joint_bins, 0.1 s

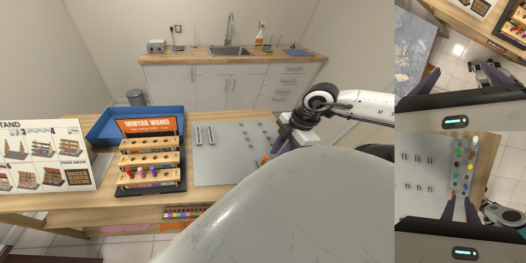R joints 81 125 -92 134 -93 79 -48, 186 -481 128, 0 0 -100, -84 54 0, 28. L joints 115 68 -87 111 -71 110 -133, 380 330 324, 0 0 -100, 0 -100 0, 128. Torso joints 392. Base. Head -37 45. Camera 135 -49 563, 56 -43 -71, -60 -80 0

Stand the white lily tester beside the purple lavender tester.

127 138 126 119 131 125 109 55 128 128 128 128 128 128 128 255 128 128 128 128 128 128
